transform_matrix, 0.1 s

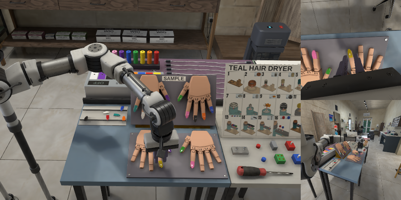R 817 -70 904, 1 1 -100, -96 -27 -1, 19. Base. Camera 823 -661 1665, -6 77 -64, 100 9 2
matrix: 0.266 -0.964 0.009 0.817 -0.964 -0.266 0.007 -0.070 -0.004 -0.010 -1.000 0.904; gripper: 0.019
base: 0.000 0.000 0.000

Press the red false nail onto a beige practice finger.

matrix: 0.262 -0.965 0.008 0.793 -0.965 -0.262 0.007 -0.048 -0.004 -0.010 -1.000 0.922; gripper: 0.029
